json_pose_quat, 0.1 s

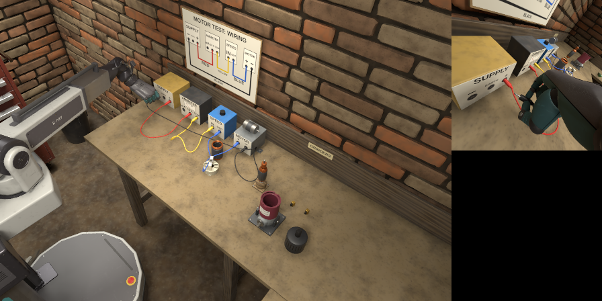R 706 154 931, 17 6 -98, 38 -93 1, 0, tips 18 37 103, 19 58 104, 7 33 71, -8 30 64, -17 31 57. Base. Camera 17 -958 1957, 50 46 -74, 68 -73 1
{"arm": {"position": [0.706, 0.154, 0.931], "rotation": [0.014, -0.977, -0.192, -0.089], "gripper": 0.000, "thumb": [0.018, 0.037, 0.103], "index": [0.019, 0.058, 0.104], "middle": [0.007, 0.033, 0.071], "ring": [-0.008, 0.030, 0.064], "little": [-0.017, 0.031, 0.057]}, "base": [0.000, 0.000, 0.000]}

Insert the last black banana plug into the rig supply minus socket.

{"arm": {"position": [0.699, 0.199, 0.902], "rotation": [0.005, -0.993, -0.083, -0.087], "thumb": [0.019, 0.042, 0.100], "index": [0.020, 0.051, 0.100], "middle": [0.007, 0.033, 0.070], "ring": [-0.009, 0.029, 0.063], "little": [-0.017, 0.031, 0.058]}}
